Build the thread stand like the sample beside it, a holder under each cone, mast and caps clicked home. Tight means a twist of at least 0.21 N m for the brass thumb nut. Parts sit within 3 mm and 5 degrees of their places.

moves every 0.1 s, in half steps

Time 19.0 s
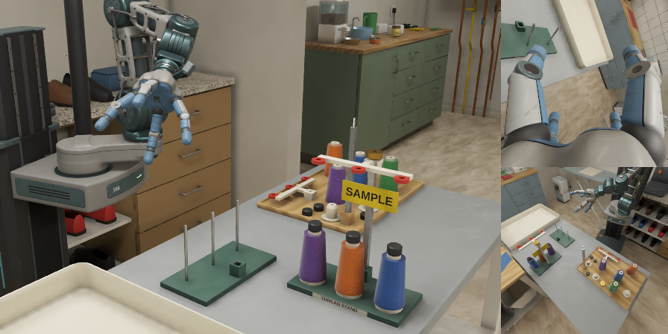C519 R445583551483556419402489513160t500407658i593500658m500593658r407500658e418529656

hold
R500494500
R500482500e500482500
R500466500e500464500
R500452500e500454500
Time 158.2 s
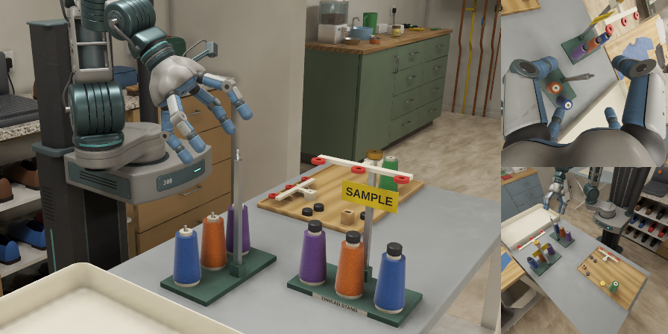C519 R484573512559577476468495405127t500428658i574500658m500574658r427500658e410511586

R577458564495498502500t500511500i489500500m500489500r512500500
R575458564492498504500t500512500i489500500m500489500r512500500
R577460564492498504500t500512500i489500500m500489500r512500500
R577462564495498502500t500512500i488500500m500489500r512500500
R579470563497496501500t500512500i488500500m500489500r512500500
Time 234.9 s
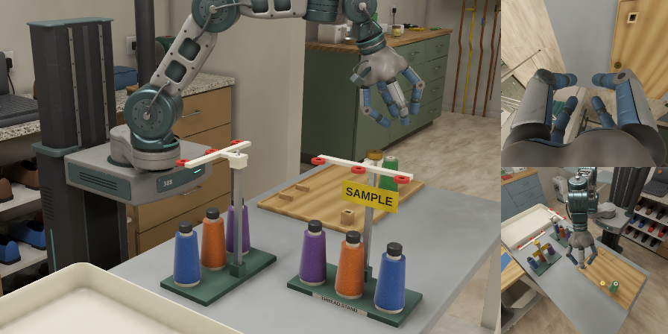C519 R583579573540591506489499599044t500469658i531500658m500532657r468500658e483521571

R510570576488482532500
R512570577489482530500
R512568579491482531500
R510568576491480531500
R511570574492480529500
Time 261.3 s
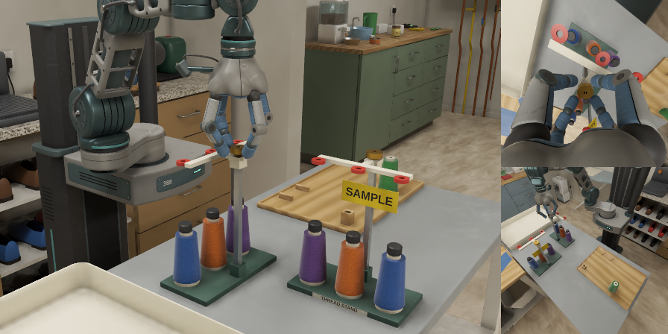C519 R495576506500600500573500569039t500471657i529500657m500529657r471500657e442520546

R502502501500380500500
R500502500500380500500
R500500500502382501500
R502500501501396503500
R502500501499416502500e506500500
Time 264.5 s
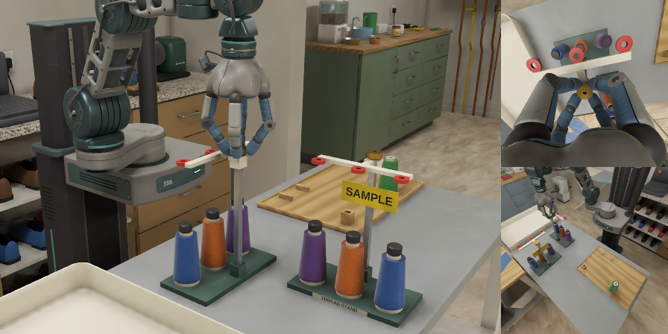C519 R495577506500600500598500482023t500480657i521500657m500522658r478500657e440520549

R501498498500620500500
R501498498500622500500r515500492
R501498498498622499500
R501498496500620500500e502508501
R499498497500620500500e505516498
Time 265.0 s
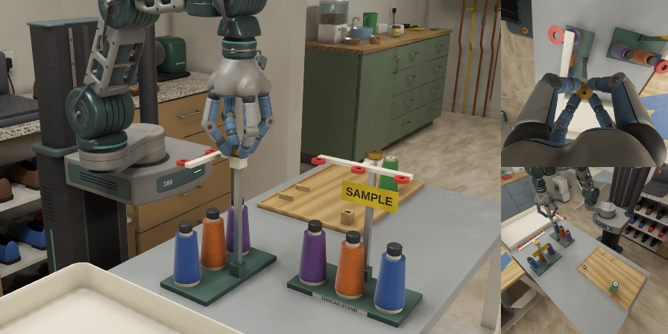C519 R496577506500600500527500404023t500480657i521500657m500522657r478500657e441519552

R499500497500620500500
R499500497498622499500e506500507
R499500497498622499500
R498500499500620500500
R498500499500620500500t500513493i485500492m501481490
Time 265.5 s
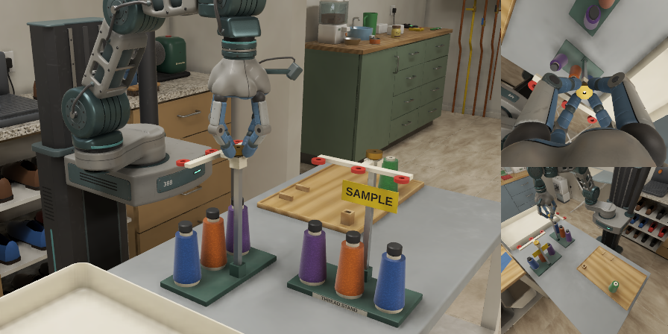C519 R496577506500600500426500433023t500480657i521500657m500522657r478500657e444521553

R498500499499620502500
R498500499499620502500
R498500499499620502500
R497498501500620500500
R500500500499606502500
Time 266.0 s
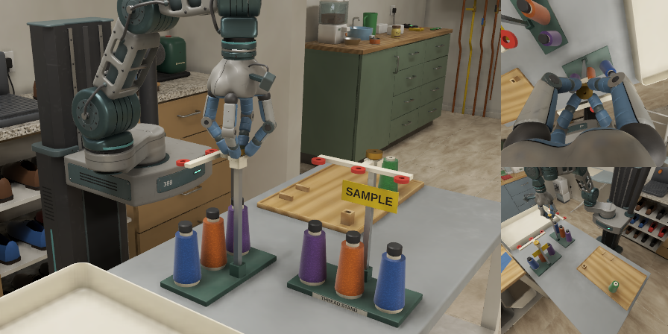C519 R496577506500600501407500536023t500480657i521500657m500522657r478500657e451521553

R499498502499584502500e519496501
R499498502499550502500
hold
R500498500500502500500
Ri486500494m501480490r515500493
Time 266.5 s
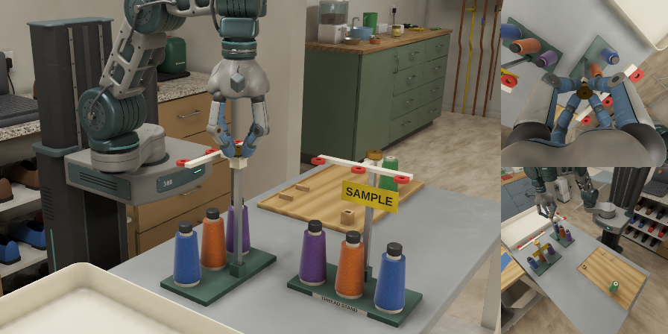C519 R496577506500600500429500571023t500480657i521500657m500522657r478500657e454520553

hold
R499498502
hold
Rt500508496i491500496m500487494r509500496
Rt500501499i499500499m500498499r502500499
Rt500498500i502500500m500502500r498500500
Rt500497500i504500500m500504500r496500500
Rt500494500i506500500m500506500r494500500
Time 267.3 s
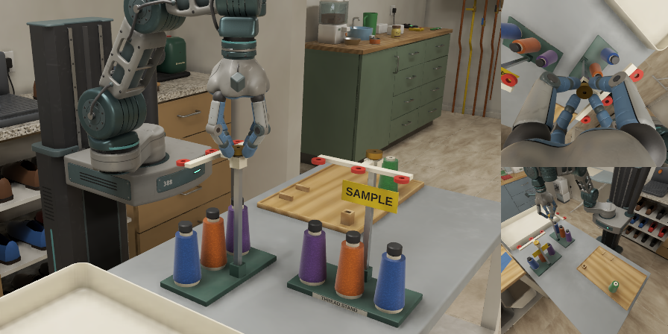C519 R496576506500600500429500570029t500477657i524500657m500525658r475500657e454520553

Rt500493500
Rt500495500i504500500m500503500r497500500
hold
R500500500500490500500
R500500500500462500500
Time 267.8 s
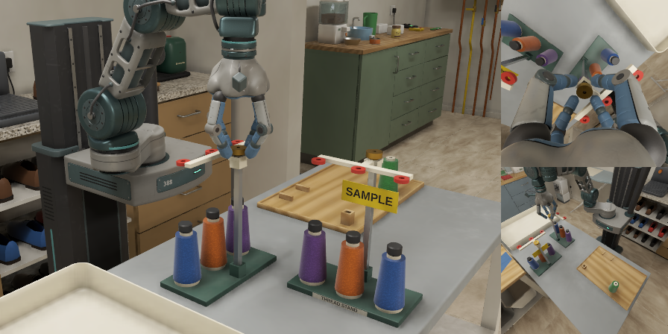C519 R496576506500600500425500566039t500471657i529500657m500529658r471500657e453520553

R500500500500432500500
R498500499500404500500
R498500499500386500500
R500498500501380498500
R500496500501380498500
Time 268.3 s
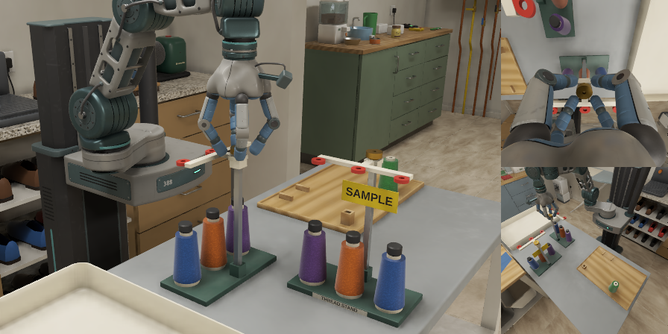C519 R496577506499600500403499477039t500471657i529500657m500529658r471500657e448520553

R500498500501380498500
R501498498501380498500
R501498498501380498500
R500496500501380498500
R500496500500380500500e482494496
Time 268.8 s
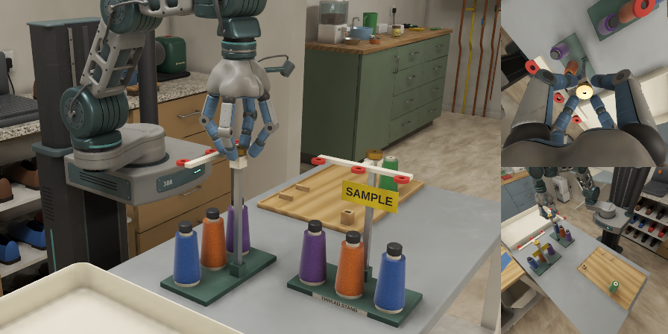C519 R496577506500600500477500403039t500471657i529500657m500529658r471500657e442520553

R501496498500380500500
R503496499500380500500
R499500497500380500500
R498500499500380500500
R500504500500380500500
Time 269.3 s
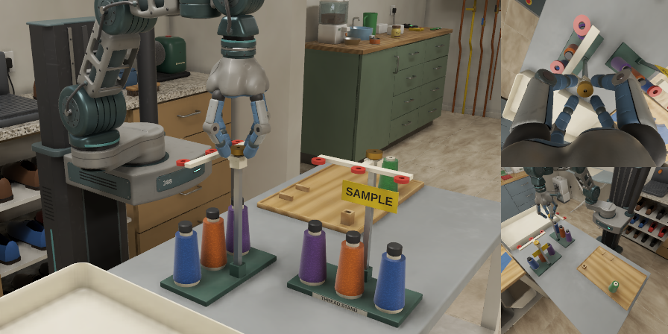C519 R495576506500600500577500436039t500471657i529500657m500529658r471500657e440521550

R501502503500380500500
R499502502500380500500
R500500500502380501500
R502502501502380501500
R502500501502380501500
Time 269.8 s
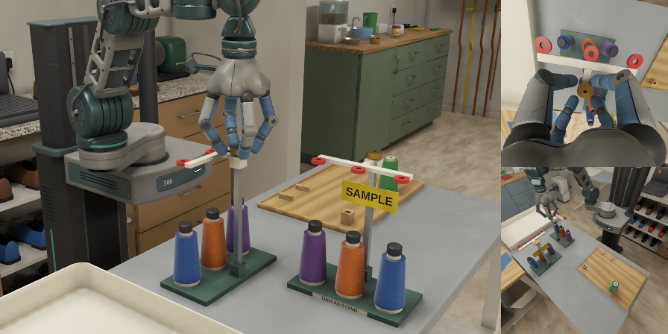C519 R496576506500600500591500541039t500471657i529500657m500529658r471500657e441520547

R499500502500380500500
R500500500500380500500
R500502500500380500500
R500500500500380500500
R500500500500386500500e513496499
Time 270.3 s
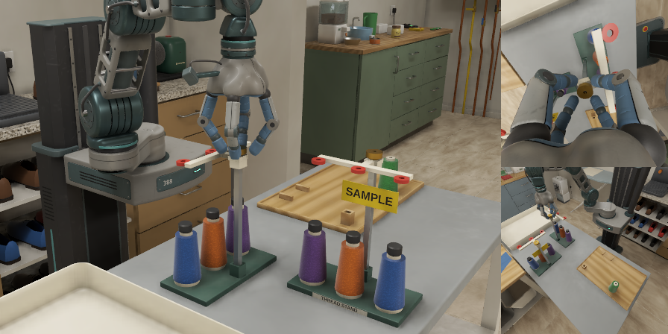C519 R496576506501600500515500599039t500471657i529500657m500529658r471500657e445520543

R500500500499404502500
R499500502499432502500e503500503
R500500500500466500500
hold
hold
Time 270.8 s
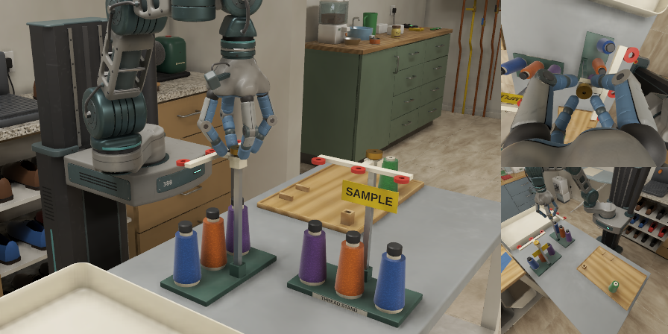C519 R495576506500600500464500593039t500471657i529500657m500529658r471500657e446520543

hold
Rt500504501i496500501m500495500r504500501
hold
Rt500504500i495500500m500495500r505500500
Rt500506500i494500500m500494500r506500500
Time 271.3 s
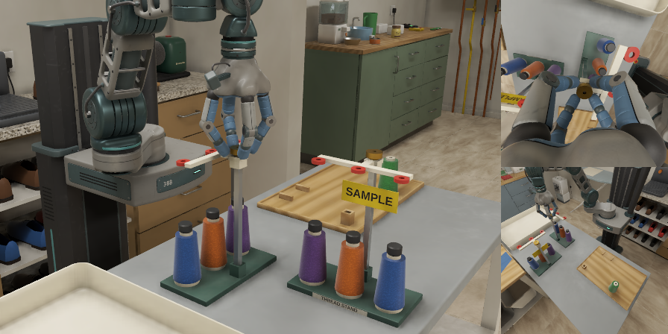C519 R496576506500600500464500593031t500474658i525500658m500525658r475500658e446520543

Rt500506500i494500500m500494500r506500500
Rt500505500i494500500m500500499r501500500
R500500500t500502499i496500498m500495498r504500498
Rt500506496i490500494m500487494r512500494
Rt500508495i486500492m500483492r516500492
Ri487500493m500485493r515500493
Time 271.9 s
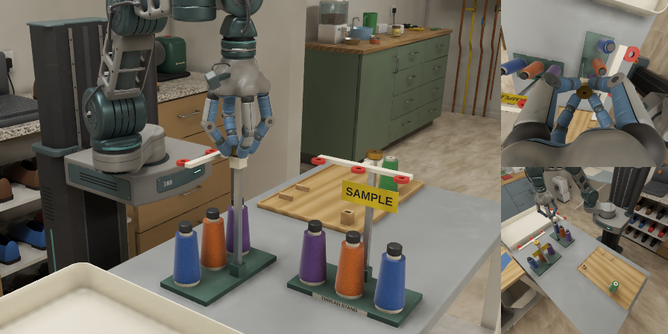C519 R496576506500600500464500593025t500479657i521500657m500523658r478500658e446520543

R500498500500510500500i487500494
R500498500500538500500m500486494
R500498500500568500500
R500498500500596500500t500508497i486500494m500485494
R500498500500614500500t500509496i484500492m500483492r516500492
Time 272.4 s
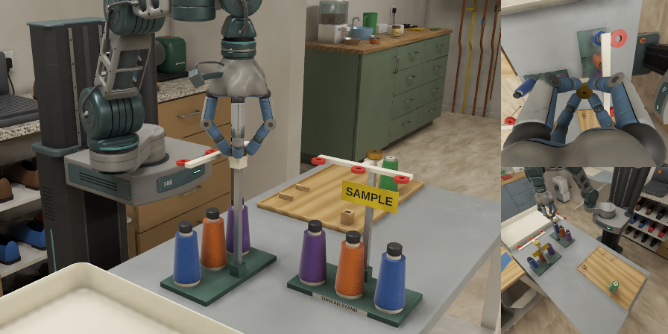C519 R496577506500600500509500600024t500479657i521500657m500522658r478500657e444520545

R500498500500620500500t500510495i482500491m500481491r518500491
R500498500500622500500t500511495r519500491
R500498500500622500500
R500498500498620499500m500481490
R501498498497620501500
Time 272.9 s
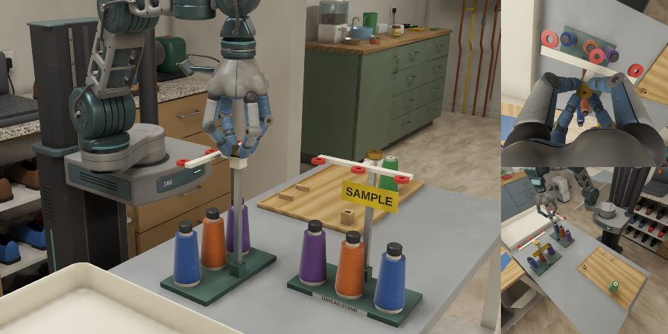C519 R496577506500600501589500546024t500479657i521500657m500522658r478500657e441520548

R501498498500620500500
R501498498500622500500
R501498498500622500500
R501498498500620500500e500508511
R501498498500620500500
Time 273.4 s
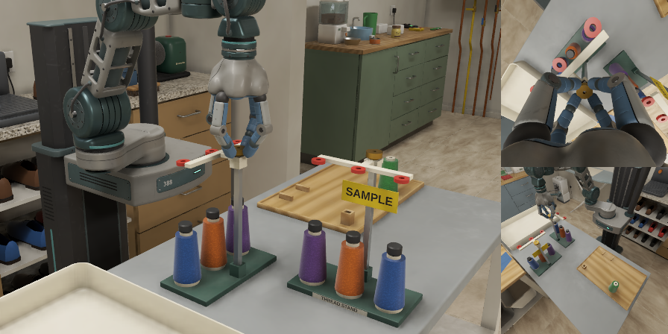C519 R496577506500600500581500441023t500479657i521500657m500522657r479500657e440520551

R498498499500620500500
R501498498500622500500
R499498497498622499500
R498500499498620499500
R498500499498620499500
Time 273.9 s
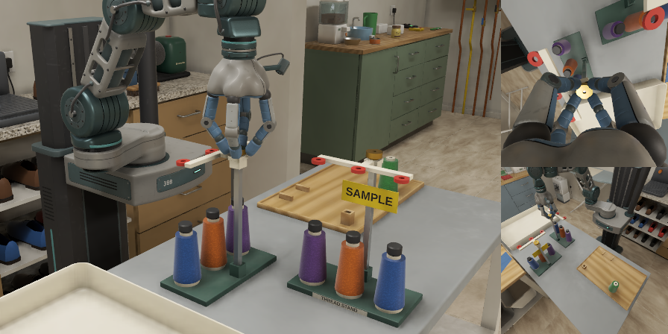C519 R496577506500600500483500401024t500479657i521500657m500521657r478500657e443521553

R498498499500620500500e516494504
R500498500499620502500
R500500500499620502500
R500500500500622500500
R498498499500622500500e522498498
